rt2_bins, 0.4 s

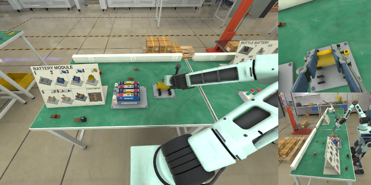R 544 -94 932, 71 -2 -70, -2 -100 1, 35. Base. Camera -4 132 1488, 62 -3 -78, -4 -100 0

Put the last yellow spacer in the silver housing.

0 128 129 174 128 128 128 207 128 128 128
